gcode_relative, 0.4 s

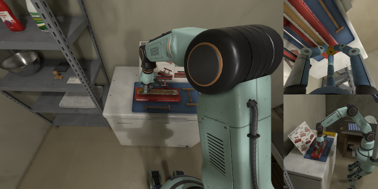R 501 180 139, 1 1 -100, -34 94 1, 22, tips 0 -18 146, 16 9 146, -17 10 146. Base. Head 0 52. Camera 48 210 665, 62 0 -79, 0 -100 0

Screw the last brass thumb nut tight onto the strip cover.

G91 G1 X12.7 Y-90.5 Z-1.6 A-0.2 B0.2 C26.1 S6.9
